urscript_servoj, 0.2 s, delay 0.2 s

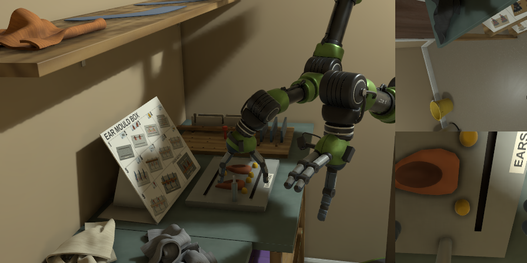R joints -28 24 66 -32 -68 -121, 609 5 71, -2 2 -100, -91 41 3, 120, tips 0 -69 146, 12 68 147, -12 68 147. L joints 25 29 82 0 -105 0, 683 498 233, 66 30 -69, -63 -29 -72, 126, tips 0 75 145, 12 -74 147, -12 -74 147. Torso joints 718. Base. Camera 1176 1286 690, -30 -90 -31, -94 33 -5
servoj([-0.4908, 0.4190, 1.1591, -0.5582, -1.1843, -2.1109]) # right
rq_move(12) # right
set_thumb([0.000, -0.069, 0.146]) # right
set_index([0.012, 0.068, 0.147]) # right
set_middle([-0.012, 0.068, 0.147]) # right
servoj([0.4305, 0.5063, 1.4398, 0.0004, -1.8339, 0.0037]) # left
rq_move(0) # left
set_thumb([0.000, 0.075, 0.145]) # left
set_index([0.012, -0.074, 0.147]) # left
set_middle([-0.012, -0.074, 0.147]) # left
set_torso([0.718])
set_base([0.000, 0.000, 0.0000])

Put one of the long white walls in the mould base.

servoj([-0.4186, 0.3317, 1.4490, -0.5372, -1.4009, -2.1603]) # right
rq_move(79) # right
set_thumb([0.000, -0.052, 0.146]) # right
set_index([0.012, 0.050, 0.146]) # right
set_middle([-0.012, 0.049, 0.146]) # right
servoj([0.4300, 0.5057, 1.4413, 0.0002, -1.8347, 0.0041]) # left
set_base([0.000, 0.000, -0.0001])
